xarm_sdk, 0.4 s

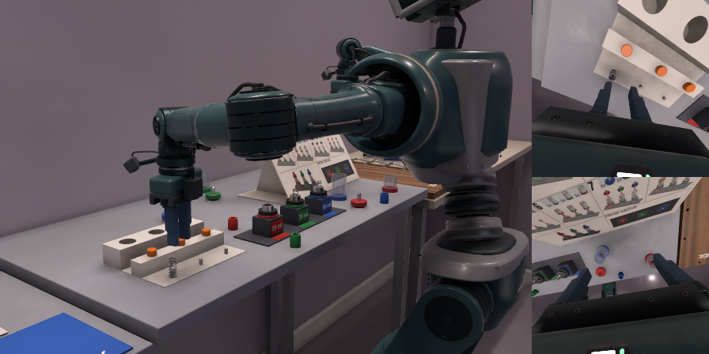R 419 -317 217, 0 0 -100, -1 -100 0, 110. L 353 427 78, 0 -1 -100, 26 -97 1, 31. Base. Camera -346 1084 406, 59 -78 -22, -80 -60 0
right.set_servo_cartesian([418.8, -317.3, 217.1, 179.9, -0.2, -0.5])
right.set_gripper_position(850)
left.set_servo_cartesian([352.7, 427.4, 77.9, 179.6, 0.1, 15.1])
left.set_gripper_position(237)
base.move(0.0, 0.0, 0.0)

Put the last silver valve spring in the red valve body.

right.set_servo_cartesian([418.9, -317.4, 217.0, 179.9, -0.1, -0.5])
left.set_servo_cartesian([352.9, 445.4, 64.8, 179.8, 0.0, 15.2])
base.move(0.2, 0.1, 0.0)
